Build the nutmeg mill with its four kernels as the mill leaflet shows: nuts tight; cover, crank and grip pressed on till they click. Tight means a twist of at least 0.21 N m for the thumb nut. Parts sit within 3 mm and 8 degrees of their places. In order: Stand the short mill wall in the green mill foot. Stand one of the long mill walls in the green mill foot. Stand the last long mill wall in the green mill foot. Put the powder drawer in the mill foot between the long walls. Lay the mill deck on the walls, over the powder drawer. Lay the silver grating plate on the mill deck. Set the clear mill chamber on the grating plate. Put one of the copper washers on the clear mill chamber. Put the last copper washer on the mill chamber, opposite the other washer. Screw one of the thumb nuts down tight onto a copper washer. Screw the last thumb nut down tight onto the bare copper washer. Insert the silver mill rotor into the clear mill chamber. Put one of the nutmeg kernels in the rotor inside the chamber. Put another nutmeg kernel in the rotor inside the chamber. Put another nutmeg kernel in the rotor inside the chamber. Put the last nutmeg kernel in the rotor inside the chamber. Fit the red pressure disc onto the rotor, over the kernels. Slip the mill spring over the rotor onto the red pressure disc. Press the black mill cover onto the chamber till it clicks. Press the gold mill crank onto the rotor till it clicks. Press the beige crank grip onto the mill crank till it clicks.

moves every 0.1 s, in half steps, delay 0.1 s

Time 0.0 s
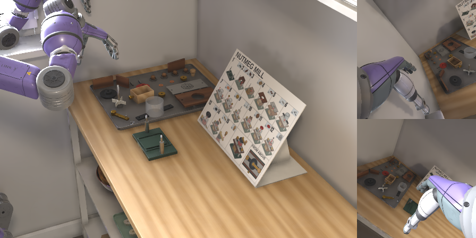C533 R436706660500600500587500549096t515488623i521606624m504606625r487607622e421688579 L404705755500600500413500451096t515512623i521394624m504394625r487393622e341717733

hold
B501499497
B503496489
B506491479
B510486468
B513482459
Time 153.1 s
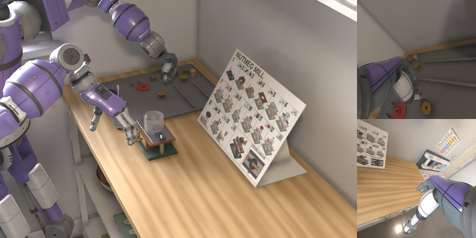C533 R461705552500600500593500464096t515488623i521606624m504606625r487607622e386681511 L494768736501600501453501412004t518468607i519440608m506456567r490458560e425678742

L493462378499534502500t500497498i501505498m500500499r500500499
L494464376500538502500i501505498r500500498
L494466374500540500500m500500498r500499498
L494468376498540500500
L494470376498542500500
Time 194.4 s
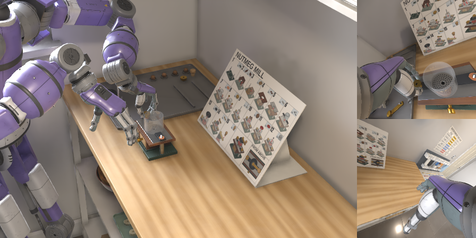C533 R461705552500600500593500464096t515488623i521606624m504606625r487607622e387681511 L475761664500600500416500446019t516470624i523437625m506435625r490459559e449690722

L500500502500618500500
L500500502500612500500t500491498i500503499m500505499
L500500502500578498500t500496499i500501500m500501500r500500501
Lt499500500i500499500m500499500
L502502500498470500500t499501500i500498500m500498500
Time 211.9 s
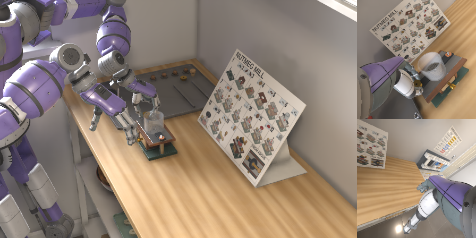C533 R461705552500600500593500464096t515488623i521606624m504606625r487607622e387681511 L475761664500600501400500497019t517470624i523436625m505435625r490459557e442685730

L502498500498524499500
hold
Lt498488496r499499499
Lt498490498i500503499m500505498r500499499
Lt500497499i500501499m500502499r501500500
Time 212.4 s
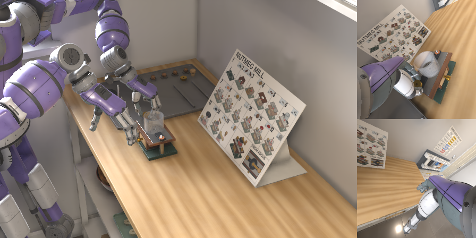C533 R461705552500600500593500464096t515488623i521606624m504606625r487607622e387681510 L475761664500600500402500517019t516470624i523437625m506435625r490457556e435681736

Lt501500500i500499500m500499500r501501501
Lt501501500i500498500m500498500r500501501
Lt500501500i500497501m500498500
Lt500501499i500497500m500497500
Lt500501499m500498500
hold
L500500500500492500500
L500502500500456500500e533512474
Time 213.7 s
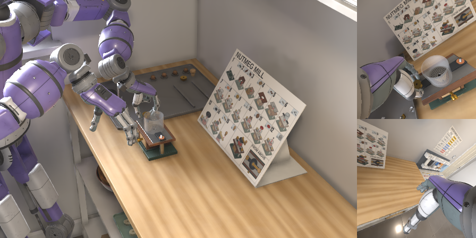C533 R461705552500600500593500464096t515488623i521606624m504606625r487607622e387681511 L475761664501600499419500442027t515475624i523433626m506433625r490460563e451690719

L498500499502416501500t500497499i500501499m500501499
L498502499502438501500t501492499i500502499m500502499r500499499
L498500499500474500500t501487498i499505499m500505498r500500497
L498500499500510500500t501487497i499506499m500506498e500492502
L500500500500556500500t501488497i499508498m499508497r500500497e490476527
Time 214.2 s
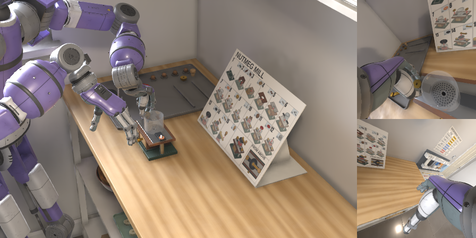C533 R461705552500600500593500464096t515488623i521606624m504606625r487607622e387681511 L475761664501600500459500409021t515471624i524435625m506434625r490460564e454694712

L500500500500594500500t500488497r500500497
L500500500500612500500r500500497
L500500500500618500500m500507498r500500497
L500500500500618500500r500499497
L500500500500608500500
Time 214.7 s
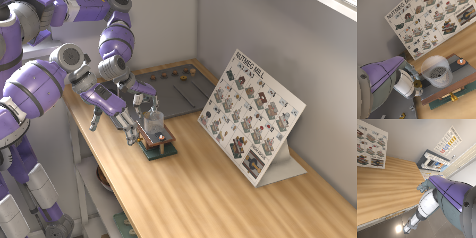C533 R461705552500600500593500464096t515488623i521606624m504606625r487607622e386681511 L475761664500600500403500476020t515471624i523437625m506436625r490460559e442685731

L500498500500570498500
L500500500498524499500t500487496r500499499
L502500500t499489497i499505499m500505498
Lt499490497r500499499
Lt499492498i500504499m500504499
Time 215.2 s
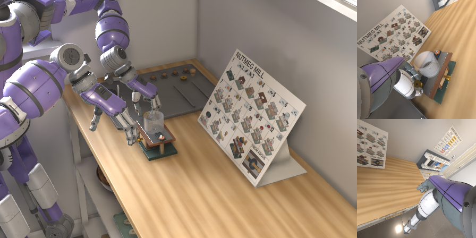C533 R461705552500600500593500464096t515488623i521606624m504606625r487607622e386681511 L475761664500600500402500517020t515472624i523437625m506436625r490458557e435681736

Lt500497499i500501499m500501499
Lt501500500i500499500m500499500r500501501
Lt500501500
Lt500501500i500498500m500498500
Lt500502500i500497500m500497500
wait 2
L500500500500494500500i500499500m500499500r500500502
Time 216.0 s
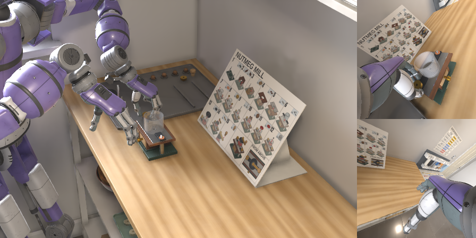C533 R461705552500600500593500464096t515488623i521606624m504606625r487607622e386681511 L475761664500600500402500517028t516475624i523433625m506432625r490459557e435681736

L500502500500456500500i500499500r500501505e535510473
L500502500500418500500r500501506
L500500498500398500500t499500500i500499500r500501505
L500500498500396502500t499497500i500503500m501503500r500500504
L500500500502396501500t500495500i500505500m501505500e555538423
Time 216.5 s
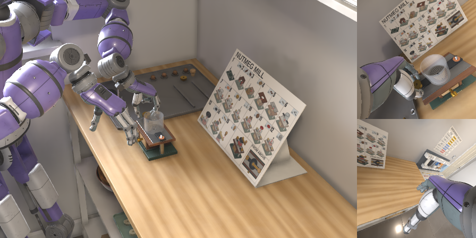C533 R461705552500600500593500464096t515488623i521606624m504606625r487607622e386681511 L475761664500600499409500458029t515475624i523432625m506432625r490460564e445686727

L498500500502398500500t500495500
L498500499502416500500t500499500i500501500m500501500
L498500499502438501500t500495498i500501499m499503498r500500499
L498500500500474502500t501490497i499504498m499507497r500500497
L498500500500512500500t501487496i499506498e501492504
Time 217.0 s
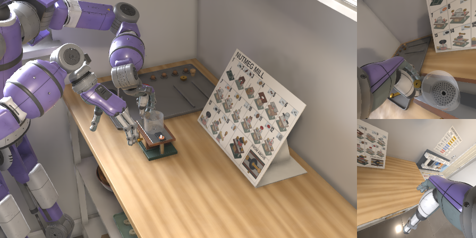C533 R461705552500600500593500464096t515488623i521606624m504606625r487607622e386681511 L475761664500600500461500408021t515471624i524435625m506434625r490460565e454695712

L498500500500556500500r500500497
L500500500500596500500i499506499m500507498r500500497
L500500500500612500500t500490498m500506498r500500497e457460570
L498500500502616500500t498489497m500506498r500500497
L498500500500614500500t497489497r500499497
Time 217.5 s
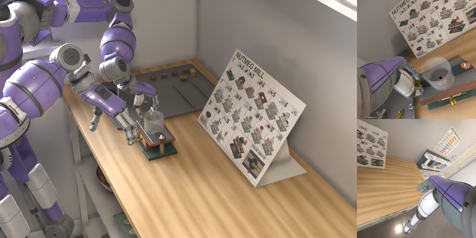C533 R461705552500600500593500464096t515488623i521606624m504606625r487607622e386681511 L475761664500600500406500466019t517470624i523437625m506435625r490460560e446687726

L500498502500608500500
L500498502500572498500r500499498
hold
hold
L502498501498500500500t495489497r499499499
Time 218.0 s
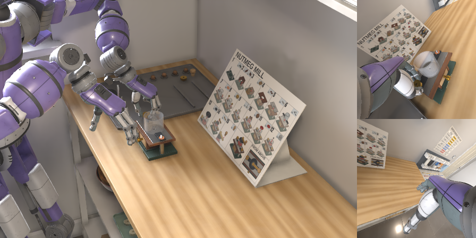C533 R461705552500600500593500464096t515488623i521606624m504606625r487607622e386681511 L474761664501600501402500517019t517470624i523437625m506435625r490458557e436681736

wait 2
Lt496491498i500503499m500504499
Lt499497499i500501499m500501499
Lt500501500i500499500m500499500
Lt500501500i500498500m500499500
Lt500502500i500498500m500498500
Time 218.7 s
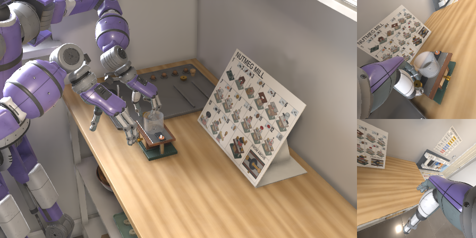C533 R461705552500600500593500464096t515488623i521606624m504606625r487607622e387681511 L475761664500600500402500517022t518472624i524436625m506434625r489457556e435681736

Lt499502500i500497500m500497500
Lt499503499i500497500m500497500
hold
Lt500501500i500498500r500501502
Lt499501501r501501505
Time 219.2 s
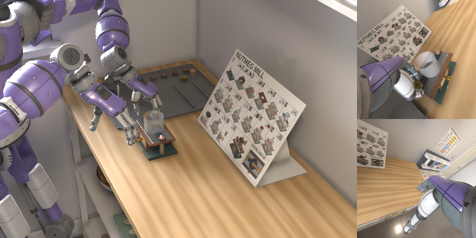C533 R461705552500600500593500464096t515488623i521606624m504606625r487607622e387681511 L475761664500600500402500517029t517475624i524432625m506431625r489458557e435681736

L500502500500492500500i500498501r501502506
L500502500500456500500t499501500r500501506
L500500498500416500500t499500500i500499500m501499500r500501505e562528444
L500500498500396500500
L501500498500394500500t499497500i500504500m500503500r500500502
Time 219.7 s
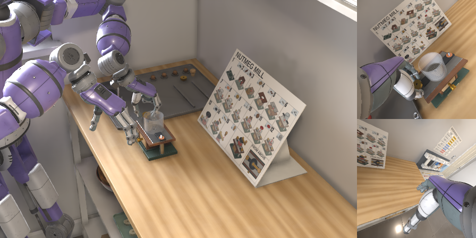C533 R461705552500600500593500464096t515488623i521606624m504606625r487607622e387681511 L475761664500600499403500476031t516476624i524430625m506430625r490460565e442684731

L498502499500392502500t499495500m500505500
L498500500502398501500t500495500i500505500m500505500e545534429
L498498499502438501500t500495500i500506500m500505500
L500498498502476500500t501500500i500501500m500501500
Lt501490497i499505498m500506497r500500499
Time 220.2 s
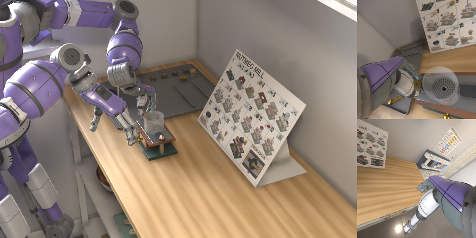C533 R461705552500600500593500464096t515488623i521606624m504606625r487607622e387681511 L475761664501600500448500414022t514472625i524435626m506434626r490460566e454693714

L498500499500506500500t503479493i498510496m499510495r500500497
L500500500500532502500t503472489i498514495m499514494
L500498500500558500500t503474490r500500497
L499498502500568500500i498515495r500500497
L499498502500566500500
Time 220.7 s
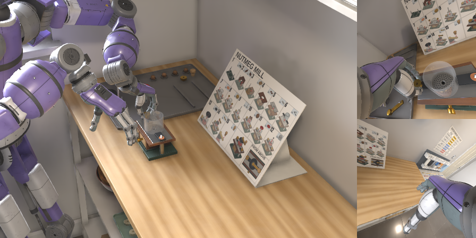C533 R461705552500600500593500464096t515488623i521606624m504606625r487607622e386681511 L474761665500600500422500437018t517469624i525436625m505436625r490460562e450690720

L500498500500558500500t500475490r500500497e473474540
L500498500500550498500
L500498500500536498500t498475490r500499497
L500498500500526500500t498481493i498510497m500509497
L500498500500514500500t499493498i499504499m500503499r500500501
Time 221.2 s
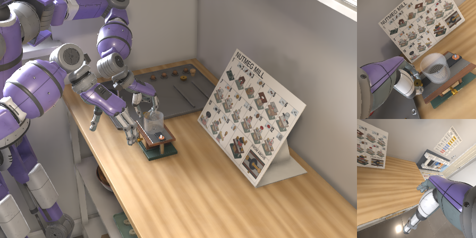C533 R461705552500600500593500464096t515488623i521606624m504606625r487607622e386681511 L474761665500600500403500474017t518469624i525436625m505437625r490459558e444686728

Lt500501500i500499500m500499500
Lt500501500i500499500
Lt499502500i500499500m500498500
Lt499502500i500498500m500498500
Lt499503500i500496500m500496500
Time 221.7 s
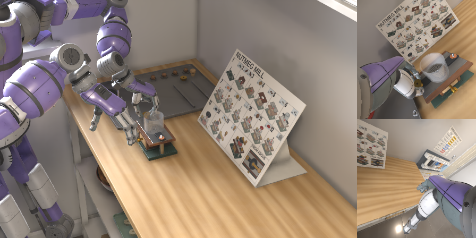C533 R461705552500600500593500464096t515488623i521606624m504606625r487607622e386681511 L474761665501600500403501476023t519472624i525434625m505434625r490459559e443685729

Li500497500m500497499
Lt499502500r500500501
Lt498502500i499500500m501499500r500501504
Lt498502500i499500500r500501505
Lr500500504
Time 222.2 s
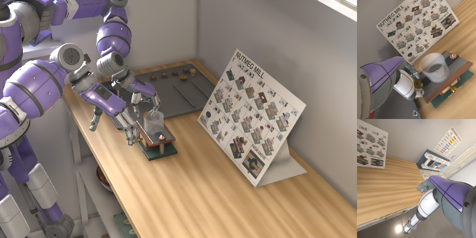C533 R461705552500600500593500464096t515488623i521606624m504606625r487607622e387681511 L474761665501600500403501476029t517475624i524431625m505431625r490460562e443685729

Lt499501500r500500503
Lm501500500
Lt499500500i500499500r500500501
L500500500500496500500
L501500498500472500500
L503500497498444500500t500498500i500503500m500502500
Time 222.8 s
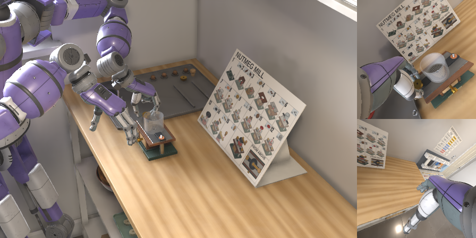C533 R461705552500600500593500464096t515488623i521606624m504606625r487607622e387681511 L474761665501600500405501468031t515476624i524430625m507430625r490460566e445686727

L503502497500432500500t500493500i500505500m500504500e541522447
L500500498500436500500t500491500i500505500m500504500
L500498498500458500500t500497500i500505500m500504500
Lt500503500i500505500m500499500
Lt501491497i499505498m499505498r500500499
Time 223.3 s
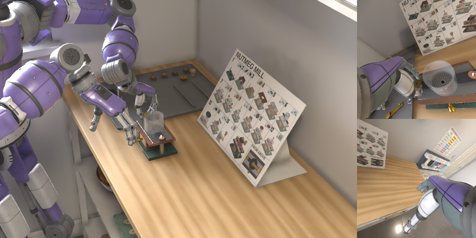C533 R461705552500600500593500464096t515488623i521606624m504606625r487607622e386681511 L475761664501600500428500431023t515473624i524436626m507434625r490460566e451690718

L500500500500506500500t503479493i498508497m499509496r500500497
L500500500502532500500t502478494i498509497m499509497
L499500502502558500500t502481494m500508497r500500497
L499500502500566500500t500481494i498510497r500500497
L500500502500566500500t499480493i498512496m500508497
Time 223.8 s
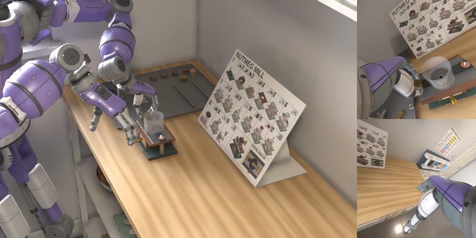C533 R461705552500600500593500464096t515488623i521606624m504606625r487607622e386681511 L474761665500600500408501460019t518470624i524435626m506436624r490460562e446687725

L500500500500558500500t498477492i498514495m500508497r500500497
L500500500500550500500t498474490i498515494m500509496
L500500500498538500500i498515495r500499497
L500498502498526500500t497481494i499511497m501507498
L500498500500514500500t498494498i500504499m500502499r500500501
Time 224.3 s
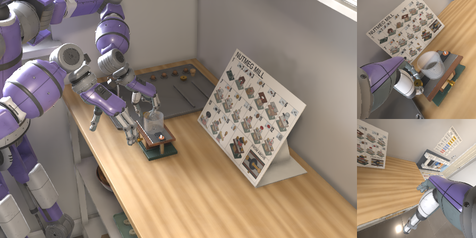C533 R461705552500600500593500464096t515488623i521606624m504606625r487607622e386681511 L474761665500600500400500498018t519469624i524435625m505437624r490459558e439683733

L502500500500506500500t499501500i499500500m500499500
Lt499502500i499499500m500498500
Lt499502500i500498500m500497500
Lt499502500i500498500m500497500
Lt499502500i500497500m500497500
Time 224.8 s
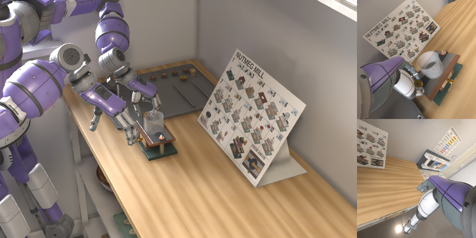C533 R461705552500600500593500464096t515488623i521606624m504606625r487607622e386681511 L475761665500600500400500502024t519473624i524433625m505434624r490460559e438682734

Li500498500m500499500
Lt498502500m501499500r500500502
Lt498502500m501499501r500500504
Lt497502500m501498501r500500505
Lr500500504
hold
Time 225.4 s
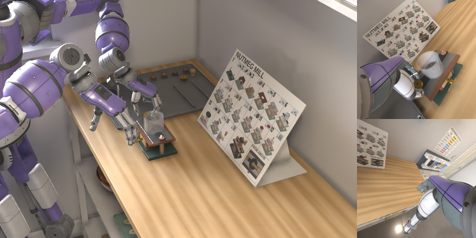C533 R461705552500600500593500464096t515488623i521606624m504606625r487607622e386681511 L475761665500600500400500502029t516475624i524431625m506431625r490460564e438682734

L500500500500494500500
L500500498500462500500r500500501e534510471
L501500496500426500500
L503500495500410500500
L501500498500408500500t500498500i500503500m500503500
